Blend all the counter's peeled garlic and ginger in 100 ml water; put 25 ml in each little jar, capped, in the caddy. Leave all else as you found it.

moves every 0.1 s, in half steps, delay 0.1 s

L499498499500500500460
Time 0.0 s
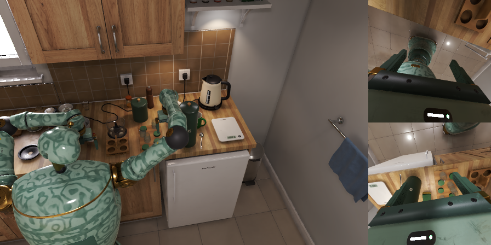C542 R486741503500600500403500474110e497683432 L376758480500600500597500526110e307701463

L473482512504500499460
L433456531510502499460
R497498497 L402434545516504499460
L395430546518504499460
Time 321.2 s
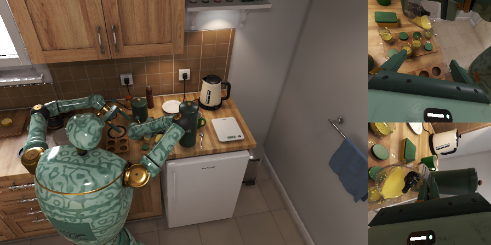C542 R477760535565538566527407527004e502705480 L418766536573563474470495405110e313728518

hold
hold
hold
R501500501497500503500
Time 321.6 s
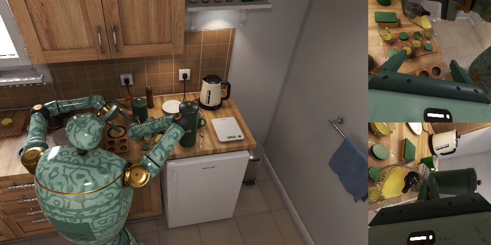C542 R477760535565538567527407527004e502705480 L418766536573563474470495405110e313728518

R504502504494500506500
R508504506491500508500
R510504507490500510500
R508504509490500510500
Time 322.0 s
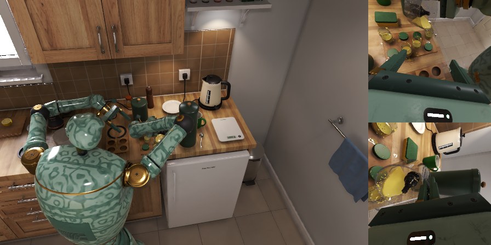C542 R478761536562545564532411532004e506708478 L418766536573563474470495405110e313728518

R506502506491500508500
R504502504494500506500
R504502501496500504500
hold
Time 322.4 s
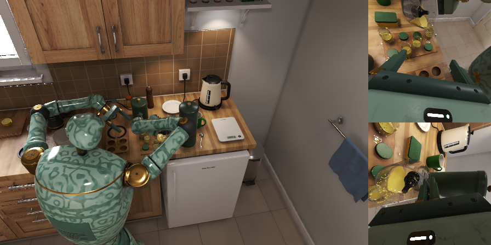C542 R479762537560551561536414537004e508710476 L418766536573563474470495405110e313728518

hold
hold
hold
hold
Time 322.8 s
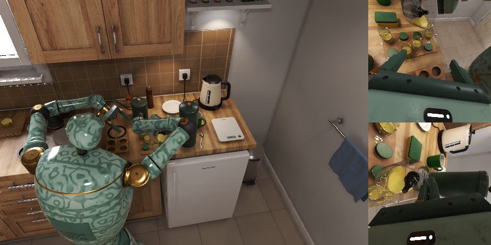C542 R479762537560552561537414537004e509710476 L418766536573563474470495405110e313728518

hold
hold
hold
hold
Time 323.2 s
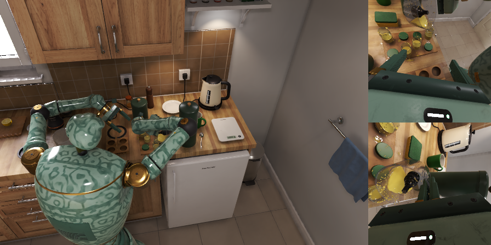C542 R479762537560552561537414537004e509710476 L418766536573563474470495405110e313728518

hold
hold
hold
hold
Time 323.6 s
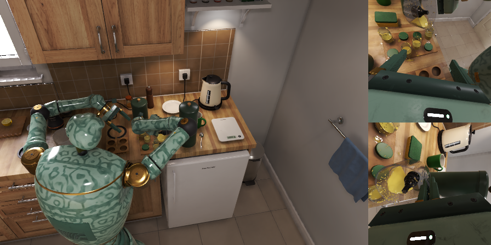C542 R479762537560552561537414537004e509710476 L418766536573563474470495405110e313728518

hold
hold
hold
hold
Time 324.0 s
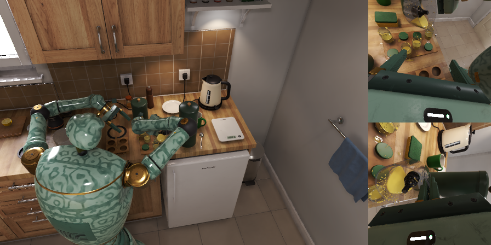C542 R479762537560552561537414537004e509710476 L418766536573563474470495405110e313728518

hold
hold
hold
hold
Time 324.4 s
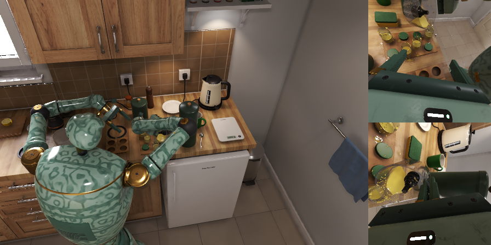C542 R479762537560552561537414537004e509710476 L418766536573563474470495405110e313728518

hold
hold
hold
hold
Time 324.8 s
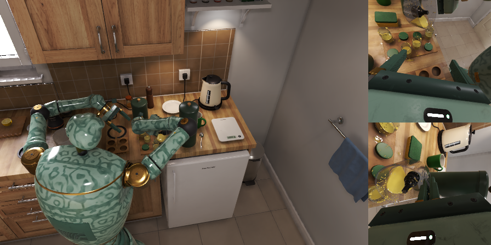C542 R479762537560552561537414537004e509710476 L418766536573563474470495405110e313728518

hold
hold
hold
hold
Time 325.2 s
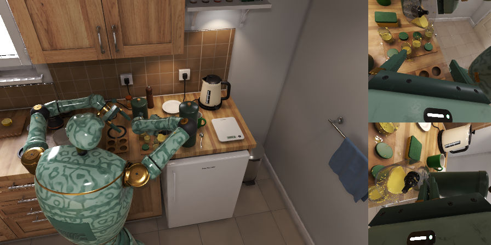C542 R479762537560552561537414537004e509710476 L418766536573563474470495405110e313728518

hold
hold
hold
hold
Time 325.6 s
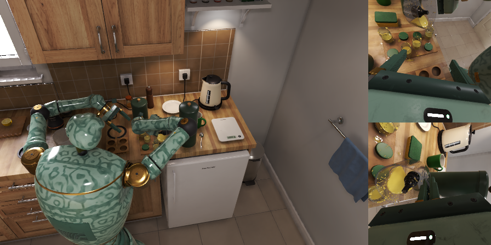C542 R479762537560552561537414537004e509710476 L418766536573563474470495405110e313728518

hold
hold
hold
hold
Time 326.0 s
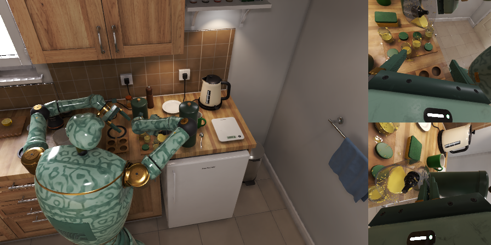C542 R479762537560552561537414537004e509710476 L418766536573563474470495405110e313728518

hold
hold
hold
hold
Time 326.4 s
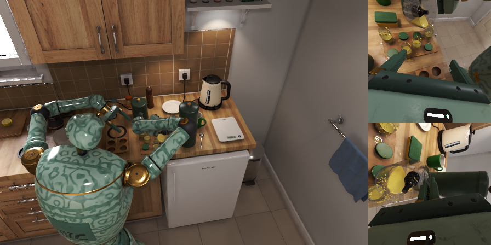C542 R479762537560552561537414537004e509710476 L418766536573563474470495405110e313728518

hold
hold
R486458503500504511500 L459476498501488501500
R466422508500510525500 L418454499501474504500
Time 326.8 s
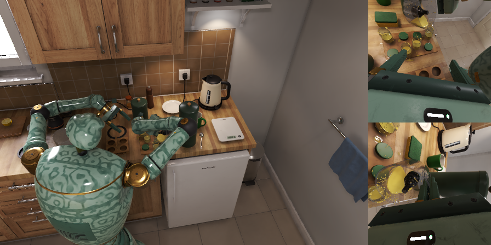C542 R479760538559554560539416537004e508708475 L416765536574563476473495404110e310727517

R429426516499518542500 L395440498500466503500
R403460524499524551500 L395440498501466501500
R392484532498530555500 L398444501500466500500
R389492532495534555500 L398444501499466501500
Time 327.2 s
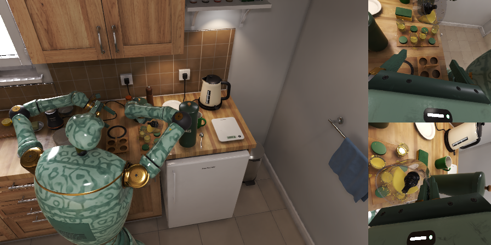C542 R461750543546573551571435528004e498700480 L395753536576564496498496400110e289720504

R386498529493536554500 L397442500500468500500
R388506528493538551500 L397440497501468499500
R392522529491540548500 L397440500500466497500
R396538528486542546500 L405444500500468497500
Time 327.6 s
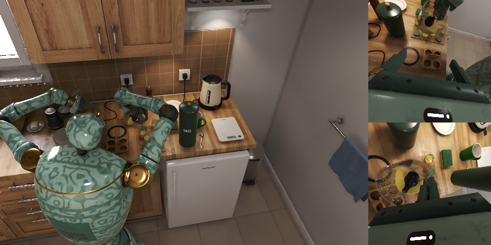C542 R438751549528589535594467508004e482700489 L374741536576563514522496402110e274720488

R403558524485544545500 L441464499499480499500
R412572521484546544500 L476486498
R422586520481548541500
R428592517478548538500 L503500500
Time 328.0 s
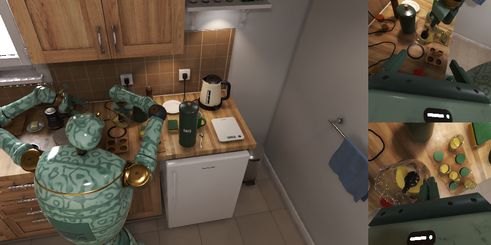C542 R419765554508598518597496478004e469709497 L366736536575563521530495405110e270721482

R442600512478542529500
R460598505483532522500e474562519
R482566501490518513500
R496528499
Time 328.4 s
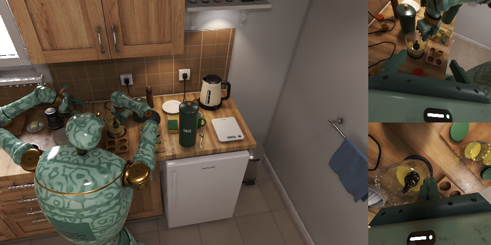C542 R410783556494600505589507455004e463721501 L366736536575563521530495405110e270721482

hold
hold
hold
hold
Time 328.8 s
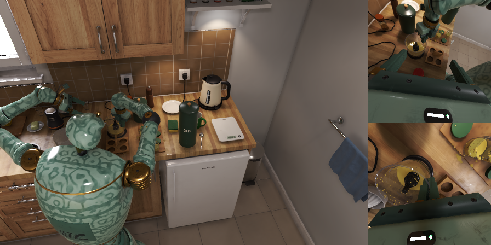C542 R410783556494600505589507455004e463722501 L366736536575563521530495405110e270721482

hold
hold
hold
hold
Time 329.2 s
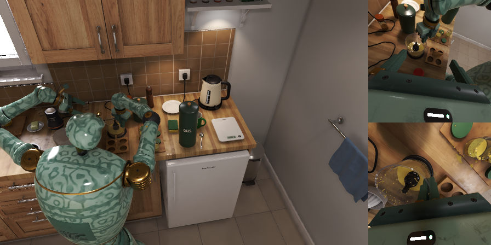C542 R410784556494600505589507455004e463722501 L366736536575563521530495405110e270721482

hold
hold
hold
hold
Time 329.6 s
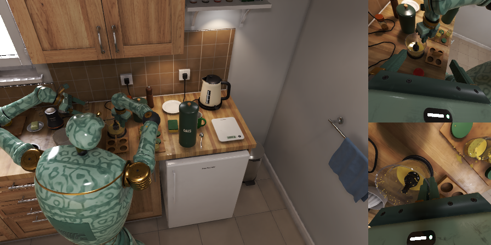C542 R410784556494600505589507455004e463722501 L366736536575563521530495405110e270721482

hold
R499514501500500503500
R499528501
R500534500
